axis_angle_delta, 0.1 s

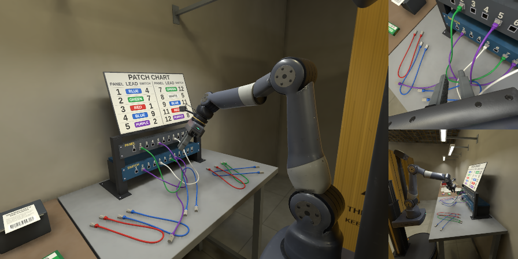R 554 48 1047, 36 47 -80, 80 -60 0, 22. Base. Camera -25 585 1298, 66 -71 -22, -74 -68 -3

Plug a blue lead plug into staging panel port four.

position: -2.5 2.5 -2.4; rotation: -0.11 0.08 0.99 15.6
base: 0.0 0.0 0.0
